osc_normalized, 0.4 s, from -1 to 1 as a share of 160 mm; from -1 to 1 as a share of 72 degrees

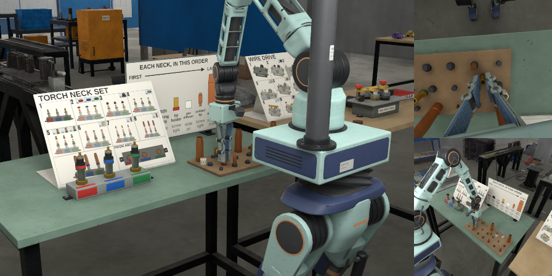R 453 -48 43, 0 0 -100, -18 98 0, 13. Base. Camera -822 1045 586, 75 -60 -28, -62 -78 0

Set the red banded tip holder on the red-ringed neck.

[0.002, 0.009, 0.081, 0.000, 0.000, 0.007, 0.99, 0.000, 0.000, 0.000]
